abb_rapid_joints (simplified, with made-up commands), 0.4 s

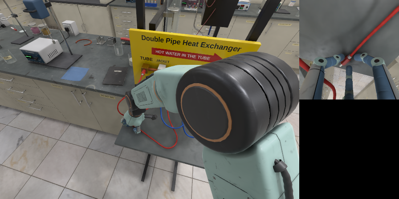R joints -44 32 103 0 30 -120, 369 399 937, 8 19 -98, -96 29 -3, 30, tips 0 -22 146, 19 12 145, -21 12 146. Torso joints 294. Base. Head 14 49. Camera 46 229 1544, 64 16 -75, 25 -97 0
MoveAbsJ [-44.2,31.9,102.5,0.3,29.7,-120.1], v10, fine, tool0;
g_MoveTo 30.0;
Set_thumb [0.0,-22.1,146.5];
Set_index [19.3,11.6,145.4];
Set_middle [-21.1,12.1,146.3];
Set_torso [294.1];
Set_base [0.0,0.0,0.0];
Set_head [14.3,48.7];

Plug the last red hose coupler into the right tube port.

MoveAbsJ [-44.0,32.7,102.7,0.5,28.4,-120.5], v20, fine, tool0;
g_MoveTo 19.3;
Set_thumb [0.0,-15.9,146.5];
Set_index [15.8,9.5,146.6];
Set_middle [-15.0,9.0,146.4];
